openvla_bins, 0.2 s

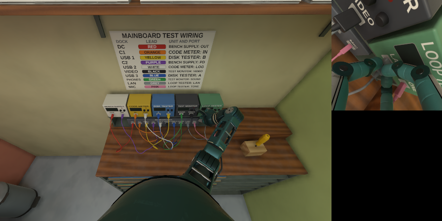R 248 28 826, 1 -12 99, 87 -49 -7, 5, tips 0 -16 152, 0 0 145, -14 8 152. Base. Head 0 50. Camera 814, 0 -64 -77

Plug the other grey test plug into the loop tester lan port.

128 129 127 128 128 128 15 128 126 128 129 129 129 127 129 128 128 128 128 128 128
